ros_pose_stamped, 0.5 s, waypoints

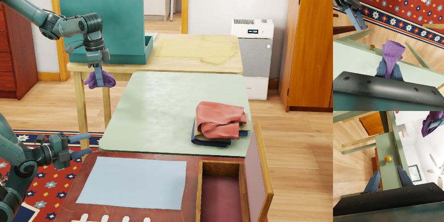R 437 -61 669, 85 52 0, 0 0 100, 49. L 476 81 839, 10 0 -100, -1 100 0, 13. Base. Camera 707 -1367 1414, 0 90 -43, 100 0 0
right_pose: {position: {x: 0.4375, y: -0.0611, z: 0.6693}, orientation: {x: 0.346, y: 0.616, z: 0.618, w: 0.345}}
right_gripper: {position: 0.0486}
left_pose: {position: {x: 0.4763, y: 0.0805, z: 0.8394}, orientation: {x: -0.005, y: 0.999, z: 0.000, w: 0.050}}
left_gripper: {position: 0.0130}
base: {forward: 0.0000, left: 0.0000, turn_left: 0.000}

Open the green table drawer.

right_pose: {position: {x: 0.4742, y: -0.0225, z: 0.6710}, orientation: {x: 0.372, y: 0.602, z: 0.603, w: 0.367}}
right_gripper: {position: 0.0516}
left_pose: {position: {x: 0.4762, y: 0.0808, z: 0.8396}, orientation: {x: -0.004, y: 0.999, z: -0.001, w: 0.050}}
left_gripper: {position: 0.0096}
